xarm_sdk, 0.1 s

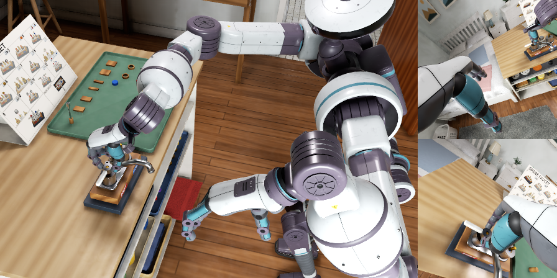R 796 308 973, 0 -1 -100, 97 -22 0, 11, tips 22 37 153, 23 81 155, 8 56 79. L 451 679 1229, 1 0 -100, -100 0 -1, 119, tips 21 14 152, 30 -130 154, 6 -130 154. Camera 505 1171 1927, 0 -73 -68, -100 -6 6
right.set_servo_cartesian([795.7, 308.3, 972.6, 179.7, 0.5, 77.1])
right.set_gripper_position(76)
right.move_thumb(21.7, 37.2, 152.5)
right.move_index(23.0, 80.8, 154.5)
right.move_middle(8.5, 55.7, 79.0)
left.set_servo_cartesian([451.3, 678.8, 1228.5, -179.7, -0.2, -90.0])
left.set_gripper_position(850)
left.move_thumb(21.4, 13.5, 151.9)
left.move_index(29.9, -129.6, 153.6)
left.move_middle(5.8, -130.1, 154.5)

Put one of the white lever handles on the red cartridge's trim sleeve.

right.set_servo_cartesian([794.6, 309.1, 966.6, 179.8, 0.5, 77.2])
right.set_gripper_position(0)
right.move_thumb(23.3, 51.2, 148.6)
right.move_index(25.6, 65.0, 150.5)
right.move_middle(8.5, 55.2, 79.1)
left.set_servo_cartesian([451.0, 679.0, 1228.5, -179.7, -0.2, -90.1])
